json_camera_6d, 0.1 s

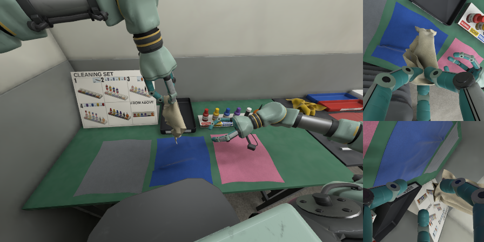R 143 62 524, -89 37 27, -45 -63 -63, 53, tips 0 -34 147, 30 17 146, -30 17 147. L -40 -70 385, 20 65 74, 42 -73 54, 1, tips 0 9 146, 6 -5 145, -8 -5 144. Base. Head -17 43. Camera 506, 0 -73 -68
{"right": {"position": [0.143, 0.062, 0.524], "rotation": [0.064, 0.685, -0.725, -0.452, -0.628, -0.633], "gripper": 0.053, "thumb": [0.000, -0.034, 0.147], "index": [0.030, 0.017, 0.146], "middle": [-0.030, 0.017, 0.147]}, "left": {"position": [-0.040, -0.070, 0.385], "rotation": [-0.888, -0.202, 0.414, 0.417, -0.735, 0.535], "gripper": 0.001, "thumb": [0.000, 0.009, 0.146], "index": [0.006, -0.005, 0.145], "middle": [-0.008, -0.005, 0.144]}, "base": [0.000, 0.000, 0.000], "head": [-0.300, 0.750]}

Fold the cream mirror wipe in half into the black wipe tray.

{"right": {"position": [0.137, 0.061, 0.514], "rotation": [0.064, 0.685, -0.726, -0.444, -0.632, -0.635], "gripper": 0.053, "thumb": [0.000, -0.034, 0.147], "index": [0.030, 0.017, 0.146], "middle": [-0.030, 0.017, 0.147]}, "left": {"position": [-0.040, -0.070, 0.385], "rotation": [-0.888, -0.202, 0.414, 0.417, -0.735, 0.535], "gripper": 0.000, "thumb": [0.000, -0.001, 0.140], "index": [-0.006, 0.003, 0.137], "middle": [0.003, 0.001, 0.138]}, "base": [0.000, 0.000, 0.000], "head": [-0.302, 0.750]}
